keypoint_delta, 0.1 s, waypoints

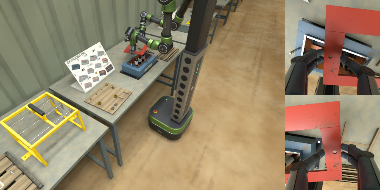R 5 828 1789, 1 100 1, 29 -1 96, 37, tips 0 -27 144, 12 27 146, -12 27 146. L -80 829 1509, 1 100 0, 29 0 96, 37, tips 0 27 144, 12 -27 146, -12 -27 146. Base. Camera 1846, 1 68 73, 100 -1 0

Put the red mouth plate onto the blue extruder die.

R502497503504499512495500483t500526490i500478493m500479493 L503496501492501486501501514t500474490i500520494m500521493 B468562563
